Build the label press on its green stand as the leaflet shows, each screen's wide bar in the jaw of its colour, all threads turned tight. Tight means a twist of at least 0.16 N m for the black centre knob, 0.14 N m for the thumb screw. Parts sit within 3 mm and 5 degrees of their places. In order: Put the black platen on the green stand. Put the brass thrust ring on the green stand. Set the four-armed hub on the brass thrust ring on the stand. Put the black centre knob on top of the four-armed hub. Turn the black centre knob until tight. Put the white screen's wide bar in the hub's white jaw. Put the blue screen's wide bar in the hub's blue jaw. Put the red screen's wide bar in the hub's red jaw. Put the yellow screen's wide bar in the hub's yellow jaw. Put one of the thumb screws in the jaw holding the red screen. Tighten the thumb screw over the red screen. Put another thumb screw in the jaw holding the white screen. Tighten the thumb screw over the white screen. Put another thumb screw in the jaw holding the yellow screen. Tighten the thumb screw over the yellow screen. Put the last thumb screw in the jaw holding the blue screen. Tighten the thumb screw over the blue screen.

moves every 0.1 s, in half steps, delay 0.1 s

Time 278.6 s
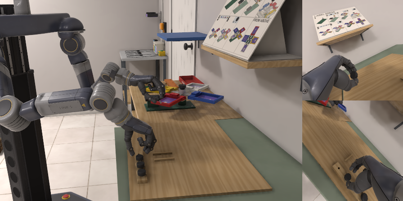C518 R487615473500600500591500541033t515523625i524571626m507571625r490540566l479539559e389577467 L504589541553577464417556499018t515470624i524437625m507437625r490457556l478458551e423613612

R498520502t500506500i500494500m500495500
R498508502i500494500m500495500
Rt500505500i500493500m500495500
Rt500505500i500494500m500495500
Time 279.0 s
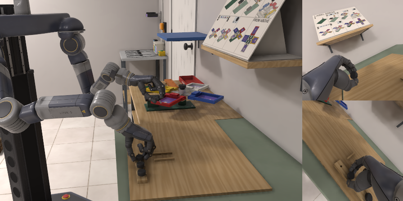C518 R487619473500600500591500541022t515528625i524565626m507566625r490540566l479539559e389578468 L505589541553577464417556499018t515470624i524437625m507437625r490457556l478458551e423613612

Rt500500499i500499500m500495500
R498500500t500504499i499496499m500499499
Rt501510497i499494498m499497498r500500498l500501499
Rt501512497r500500497l501500497
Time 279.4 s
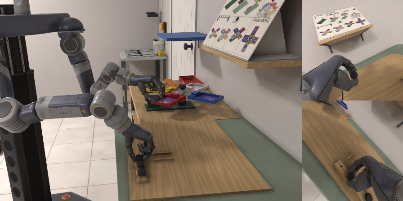C518 R487619473500600500591500541020t515528625i524563626m507563625r490540566l479539559e389578468 L504589541553577464417556499018t515470624i524437625m507437625r490457556l478458551e423613612

Le511496505
Ri499494498m500496498r500500497l501500497 L498498500e522492515
Rr500500497 Le535486526
Ri499493498l500500498 Le542482531
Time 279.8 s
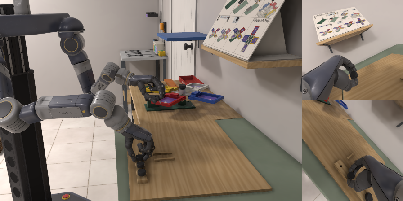C518 R487619473500600500591500541019t515529624i524563626m506563625r490540562l479539556e389578468 L504589541553577464417556499018t515470624i524437625m507437625r490457556l478458551e427611616

Rt501511497m500496499r500500497l500500498 Le549478534
Rl500500498 Le553472538
Rt501512497r500500497l500501498 Le557464539
Rr499501498l500501498 Le561458539
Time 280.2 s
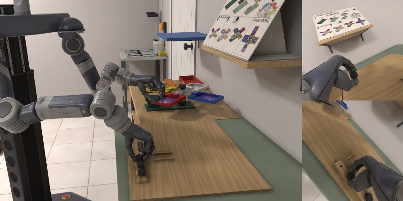C518 R487619473500600500591500541018t515529624i524563626m506563625r491540559l479539554e389578468 L505589541553577464417556499018t515470624i524437625m507437625r490457556l478458551e437606624

Rt502512497m500495498 Le565452536
Ri498492498r500501499l500501499 Le565446534
Rr500501499l500501499 Le564440530
Rt502513497 Le562434527
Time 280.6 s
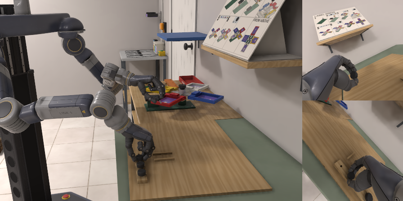C518 R487619473500600500591500541018t515529624i524563626m506563625r490541557l479541552e389579468 L505589541553577464417556499018t515470624i524437625m507437625r490457556l478458551e450595632

Rr500501499l500501499 Le559430521
Rr500501499 Le552434514
L498500500
Rr499502499 L496500500502500502500
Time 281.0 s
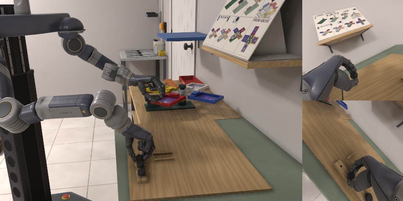C518 R487619473500600500591500541018t515530624i524563626m506563625r490542556l478542551e389579468 L505589541553577464417556499018t515470624i524437625m507437625r490457556l478458551e460583636

hold
hold
hold
R498494500 L501496508500496500500
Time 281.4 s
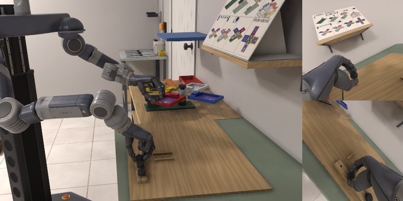C518 R487619473500600500591500541018t515530624i524563626m506563625r490543556l478542551e389579468 L504589541552578465417555499018t515470624i524437625m507437625r490457556l478458551e460583635

R498490500 L504492516498492502500e502494500
R498478500 L508486529499486508500e504492502
R498468502 L511482543499480512500e504496500
R498456502498500498500 L514478553500474514500e504498498
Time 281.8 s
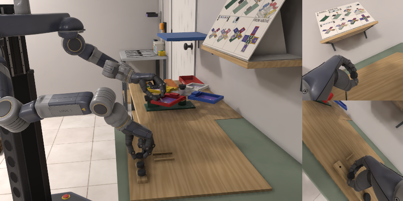C518 R487615473500600500591500541018t515530624i524563626m506563625r490543556l478542551e389577467 L506587547551580470414551490018t515470624i524437625m507437625r490457556l478458551e461582636

R498448502498498498500 L517476558500470516500e507494495
R499448508495494495500 L518474562498470516500e509490495
R502452516495490489500 L518474564498470518500e512488497
R505462524492484483500 L518476564500470518500e511486495
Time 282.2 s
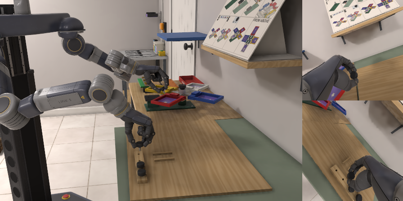C518 R488605475505600497589497545018t515530624i524563626m506563625r490543556l478542551e389574465 L510582561546586479413539470018t515470624i524437625m507437625r490457556l478458551e462580635

R505470528487478479500 L520478562500468516500e513484494
R506478530487476477500 L520482562500468516500
R508482531487476475500 L518488562500470516500
R508482531487476475500 L518494562500472516500
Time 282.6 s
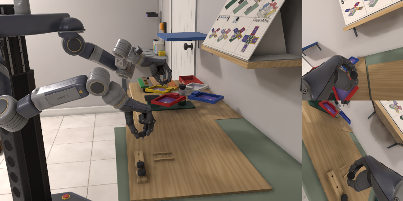C518 R491600481522597490579488560018t515530624i524563626m506563625r490543556l478542551e387577466 L515579575538592489418528450018t515470624i524437625m507437625r490457556l478458551e464577635

R506482532487476477500 L520500562500472516500
R506482530487476477500 L519508560500470516500e508476515
R505484528487476475500 L519516558500470518500e512448535
R505484528489476475500 L517522560500470518500e509442541
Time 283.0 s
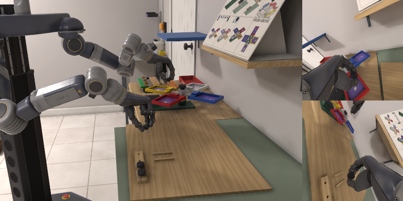C518 R493596487541590486564482575018t515530624i524563626m506563625r490543556l478542551e385580467 L519581588528596495428518433018t515470624i524437625m507437625r490457556l478458551e465572639

R508482529489476475500 L517528560500470516500e504452534
R508484529487476477500 L517532558498470516500e503466522
R508482529487476477500 L517532556498470518500e502476514
R507484527487478477500 L517532558500470518500e501484508
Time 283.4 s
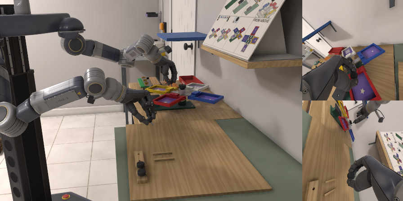C518 R496592493559580487546480587018t515530624i524563626m506563625r490543556l478542551e385582468 L522588601515599499443508418018t515470624i524437625m507437625r490457556l478458551e465564645

R505486524489482479500 L517532556500470518500e502488504
R502490516492486487500 L514530551500472516500e502492502
R499494510495492493500 L511524543499478512500e502498498
R498496504500496496500 L508516531499484508500e502502496
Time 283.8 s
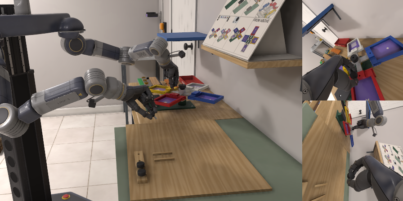C518 R498589497568572489534481592018t515530624i524563626m506563625r490543556l478542551e385584469 L526595612503600501460502408018t515470624i524437625m507437625r490457556l478458551e465562646

R496498500500498498500 L504510518501490506500e503498496
L501502506
L498498500
L496498500500500498500
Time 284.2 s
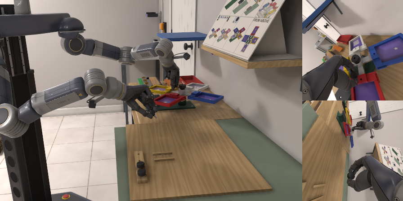C518 R498589497569572490533481592018t515530624i524563626m506563625r490543556l478542551e385584470 L527596615500600501464501407018t515470624i524437625m507437625r490457556l478458551e466562646

hold
L498498498
Ri499491497 L499498494
R498500500 L499500490
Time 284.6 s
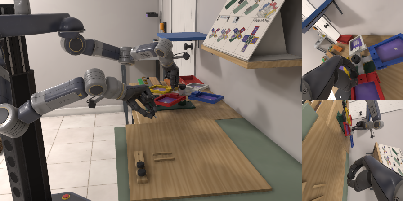C518 R497589497569572490533481592018t515530624i524563626m506563625r490543556l478542551e385584470 L527597615501600501464501407018t515470624i524437625m507437625r490457556l478458551e466562646

L499500488500502500500
L497502488498502500500
L497504490
L497506494
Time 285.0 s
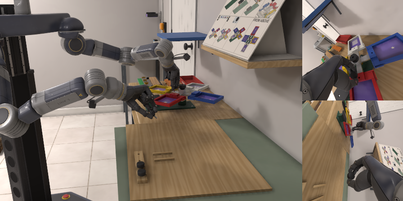C518 R498590497569572490533481592018t515529625i524562626m506563625r490543556l478542551e385584470 L527597612500600500464500407018t515470624i524437625m507437625r490457556l478458551e466563644

L498508498
L498508498
L498510500
L498510500
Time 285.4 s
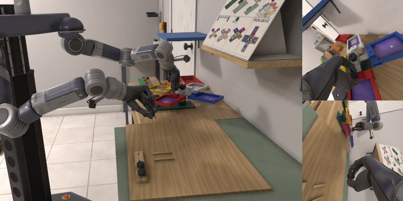C518 R498590497569572490533481592018t515529625i524562626m506563625r490543556l478542551e385584470 L527600612500600500464500407018t515470624i524437625m507437625r490457556l478458551e466564644

L496508500
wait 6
L498496498
hold
hold
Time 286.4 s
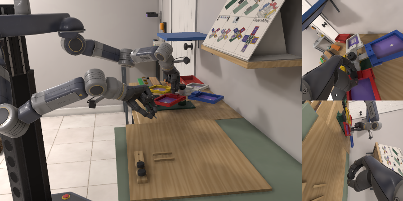C518 R498590497569572490533481592018t515529625i524562626m506563625r490543556l478542551e385584470 L527601612500600500464500407018t515470624i524437625m507437625r490457556l478458551e466565644

L496496500500546500500
L496496500500592500500e449498575
Rt503514496i498491497 L494496503500610500500e434494585
R496496500 L494498501498610500500
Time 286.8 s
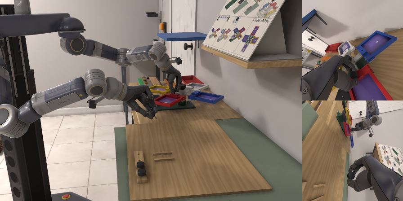C518 R498590497569572490533481592018t515529625i524562626m506563625r490543556l478542551e385584470 L527601612500600500421500439018t516470624i524437625m507437625r490457556l478458551e457564656

L496498500498608500500e429498565
L498498498500606498500
L498496498500600498500e451484542
L498496500498592498500
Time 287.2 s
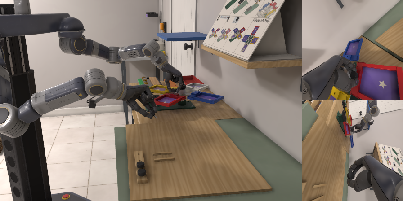C518 R498589497569572490533481592018t515529624i524562626m506563625r490543556l478542551e385584470 L526601612499600501401499512018t516470624i524437625m506437625r490457556l478458551e443563668

L498496500498588500500e485492512
L498496500498588500500t500487496
L500496500498590498500
L498498500500594498500
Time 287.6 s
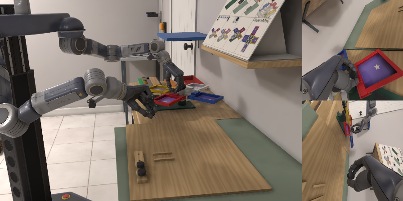C518 R498589497569572490533481592018t515529624i524562626m506563625r490543556l478542551e385584470 L527601612499600500429500570018t516471624i524437625m506437625r490457556l478458551e443563668

L498498500500598498500e556488465
L498498500500602500500
L500498500500606500500t499488497i499506498m500506498
L500498500500580500500t499495499i500503499m500503499
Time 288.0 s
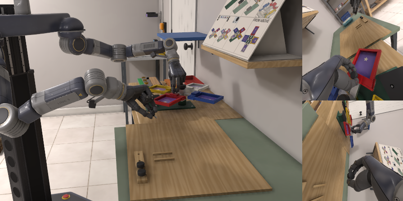C518 R498589497569572490533481592018t515529624i524562626m506563625r490543556l478542551e385584470 L527601612499600500496500600018t517470624i524437625m507437625r490457556l478458551e457559658

L498496500500538500500t500501500i499500500m500499500
L496496500502502500500t500502500i500499500m500498500
L494496501502478500500t499503500i500498500m500497500e486502516
L494498501502448500500t500504500i500497500m500497500
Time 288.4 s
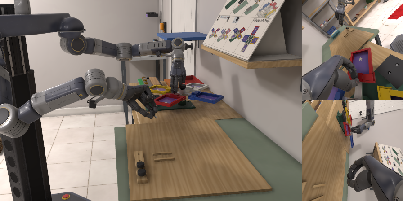C518 R498589497569572490533481592018t515529624i524562626m506563625r490543556l478542551e385584470 L527601612500600500505500600023t517473624i524435625m507434625r490457556l478458551e459558657

L496500500502416500500i500497500m500497500e438522552
L496500500500402500500t500502500
L496498498498402500500
L496498497500406500500
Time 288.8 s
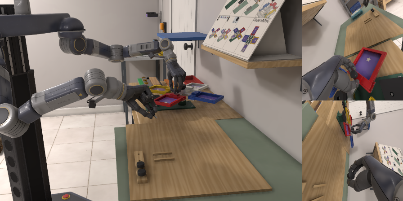C518 R498589497569572490533481592018t515529624i524562626m506563625r490543556l478542551e385584470 L527601613499600500442499581029t517476624i524432626m507432626r490457556l478458551e445563667

L498498496500408500500i500499500m500499500r500501502l500501501
L498496498500410500500t499500500r500502504l500501504
L498498498500412500500r500503505l500501503
L498498500500412500500t499500500r500501506l501501505
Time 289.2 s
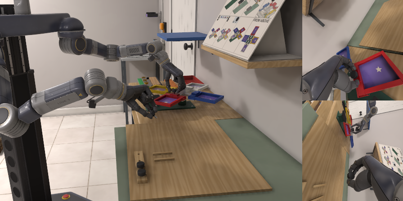C518 R498589497569572490533481592018t515529624i524562626m506563625r490543556l478542551e385584470 L527601612499600500404499528030t516476625i524431626m507431626r490459560l478460554e442561669

Rt501514496m500496499 L498498498500406500500t499500500l500500503
L498498498500398500500r500500504l500500503
L498498498500394500500e571500441
L500498500502392500500t500498500i500502500m500502500r500500502l501501503
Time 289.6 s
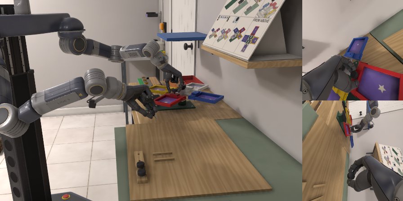C518 R498589497569572490533481592018t515530624i524562626m507563625r490543556l478542551e385584470 L527601612500600499410499456030t515476625i524431626m507431626r490460565l478460557e452562661

L500498500502392500500t500494500i500506500m500506500r500500501l501501502e577496418
L496498498502394500500
L496496498502424502500t500495500i500506500m500506500
Lt500500499i500506500m500506500
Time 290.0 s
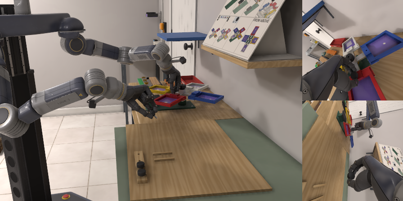C518 R498590497569572490533481592018t514530624i524562626m507563625r490543556l478542551e385584470 L527601612501600500460500408021t515472625i524436626m507436626r490460566l479461559e465563646

L496500500500492502500t501496499i499502499m499503499
Lt501491497i499503498m499504497r500500498l500500498
Lt502485496i498504498m499505497r500500497
Lt501489498i499504499m500504498l501500497
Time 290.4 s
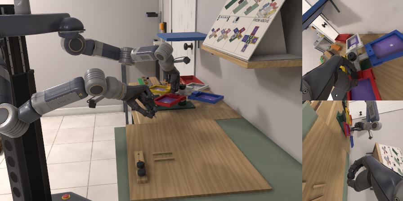C518 R498589497569572490533481592018t514530624i524562626m507563625r490543556l478542551e385584470 L527601612500600500463500407019t515471624i524437625m506437625r490460564l479461558e466563645

L496498500500502500500t501491498r500500497
L496498500500534500500r500500497l501499498
L498498500500576500500l500500498e461490561
Rt503514496m500495498 L496498502498602500500r500500497l500500498
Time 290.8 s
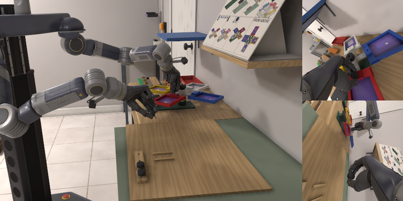C518 R498590497569572490533481592018t514530624i524562626m507563625r490543556l478542551e385584470 L527601612500600500440500420019t515471624i524437625m506437625r490460561l479460555e462562651

L496500502498608500500t501490497i499506498l500500498e429498579
L496500500500608498500t500489497m500505498r500499497l500499498
L498498498500608498500t500487497i499507498l500499498e432500555
L498498498498600500500r500499498l500499498e445484545
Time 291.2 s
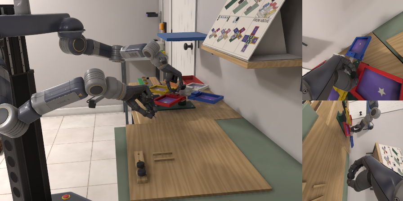C518 R498589497569572490533481592018t515530624i524562626m507563625r490543556l478542551e385584470 L527601612499600500401500488018t516470624i524437625m506437625r490459558l479460553e447562666

L498498500498592500500
L498498500498586498500m500506498r499499499l500499499e480494515
L500498500498584498500
L500498500500584498500
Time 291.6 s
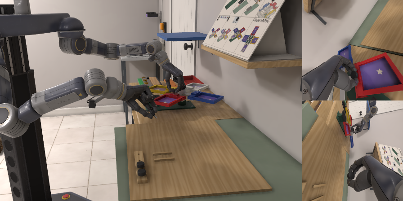C518 R498589497569572490533481592018t515530624i524562626m507563625r490543556l478542551e385584470 L527601612499600500414499551018t516470624i524437625m506437625r490458557l478458551e441559670

L498498500500588498500t499488496m500505498r500498499
L498498500500594500500
L498498500500600500500e565488456
L498498500500606500500
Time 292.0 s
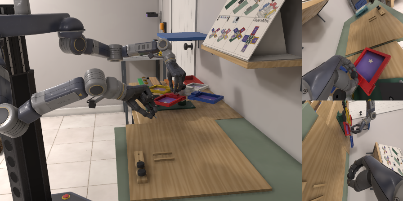C518 R498589497569572490533481592018t515530624i524562626m507563625r490543556l478542551e385584470 L527601612499600500466500594018t516470624i524437625m506437625r490457556l478458551e450560664

L498498498500596498500t499492498i499504499m500503499
L498498498500560500500t500498500i500501500m500501500
L498498500500520500500t500501500i500499500m500499500
L496498500502488500500t500502500i500498500m500498500e495500507
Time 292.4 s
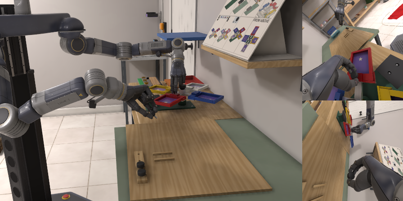C518 R498590497569572490533481592018t515530624i524562626m507563625r490543556l478542551e385584470 L527601612500600499512501599020t516471624i524436626m506436626r490457556l478458551e460557655

L494498501502464500500t500504500i500497500m500496500
L494500501502432500500t500504500i500496500m500496500e449514546
L496500500500408500500
L496496498500400500500m500498500r500501502l500501501
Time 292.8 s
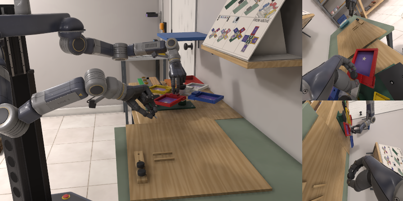C518 R498589497569572490533481592018t515530624i524562626m507563625r490543556l478542551e385584470 L527601613500600501466499594029t516475624i524432626m506432626r490457556l478458551e450560664

L496496498500402500500r500502506l501502505e450498536
L496498498498408500500t499500500r500501504l500501504
L498498498498414498500r500502506l500501503e481496512
L498498496500416500500r500501505l500500502
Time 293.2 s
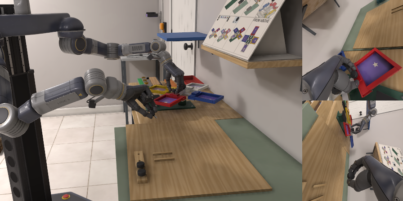C518 R498589497569572490533481592018t515530624i524562626m507563625r490543556l478542551e385584470 L527601612500600500414500551030t515476624i524431626m506431626r490459561l478460555e441559670

L498498498500414500500
L498498498500412500500l501500502
L498498500500406500500r500500501
L498498500500398500500l500500502e565498452
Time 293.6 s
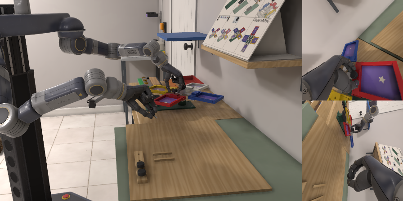C518 R498589497569572490533481592018t515530624i524562626m507563625r490543556l478542551e385584470 L526601612500600499401499488030t515476624i524431626m506431626r490459565l479460557e446559667

L500498500502394500500
L500498500502394500500t500496500i499505500m500505500l500501502e579498424
L498498498500392500500t500495500i499506500m500506500
L496496498502400502500t500495500i500506500m500506500
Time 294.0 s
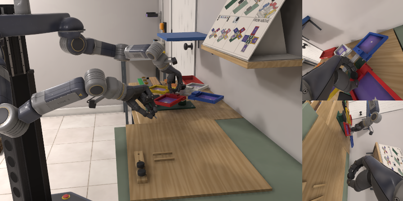C518 R498590497569572490533481592018t515530624i524562626m507563625r490543556l478542551e385584470 L527601612501600499439500421024t515473624i524435626m506435626r490460566l478461560e461560653

L494498499502438502500t500501500i500506500m500506500e539502443
L496500498500476502500t501498499i500502499m500502499
Lt501493499i499504499m500504498r500500499l501499499
Lt502487497i499505498m500505497r500500497l501500497
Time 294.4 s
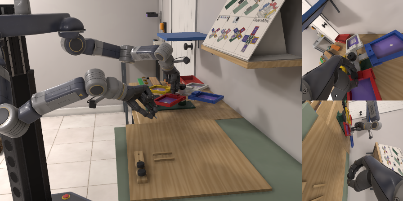C518 R498589497569572490533481592018t515530624i524562626m507563625r490543556l478542551e385584470 L527601612500600500464500407020t515472624i524437626m506437626r490460566l479461560e466560646

L496498498t502487497i499506498m499506497l501500497
L498498498500508500500t502487496i499508497m499507497r500500497l501500497
L498498500500546500500r500500497l501500497
L496498500500586500500e454490568
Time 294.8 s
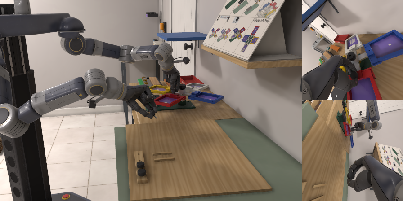C518 R498590497569572490533481592018t515530624i524562626m507563625r490543556l478542551e385584470 L527601612500600500450500413018t516471624i524437625m506438625r490460562l479461556e464560649

L496498502500606500500t500487497i498508498m500506498r500500497l500500498
Rt504514496 L496498500500610500500e427496577
L496498500498608498500r500499497l500499498
L498498500498604498500e434496552
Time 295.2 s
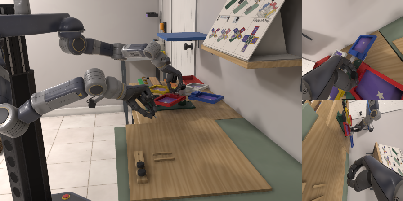C518 R498589497569572490533481592018t516529625i524562626m507563625r490543556l478542551e385584470 L527601612499600500403499475018t516471624i524437626m506438625r490460559l479461553e449559665

L498498498500596498500e451482540
L498498498500590498500r499499498l500499499
Rt501514496i498490497 L500498500498586500500
L500498500498584500500
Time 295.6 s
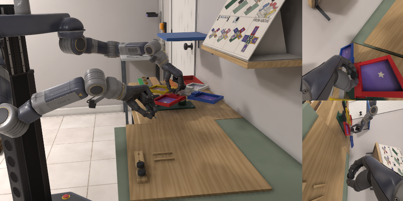C518 R498589497569572490533481592018t517529625i524563626m507563625r490543556l478542551e385584470 L527601612499600500409499542018t515471624i523438626m506438625r490458557l479459552e442557671

L498498500500584498500t500487496r500498499l500499499
L498498500500590498500e531512476
L500498500500596500500
L500498500500602500500e570490449
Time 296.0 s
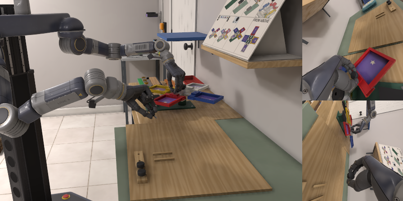C518 R498589497569572490533481592018t516529625i524563626m507563625r490543556l478542551e385584470 L527601612499600500454499589018t516471624i524437626m506438625r490457556l478458551e448559666

L498498500500606500500
L498498498500586500500t499494499i500504499m500503499
L498498498500546500500t500501500i500501500m500501500
L496498500500508500500t500502500i500498500m500499500
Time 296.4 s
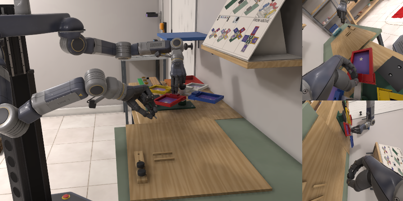C518 R498590497569572490533481592018t516529625i524563626m507563625r490543556l478542551e385584470 L527601612500600500511500599019t516472624i524437626m506438625r490457556l478458551e460556656

L494498503500484500500t500502500i499497500m500497500e488500514
L494498503502454500500t500503500i500496500m500496500
L496498502502422500500t500504500i500495500m500494500r500501502l500501501
L496498500500406500500t500502500r500504504l501503503e434514552
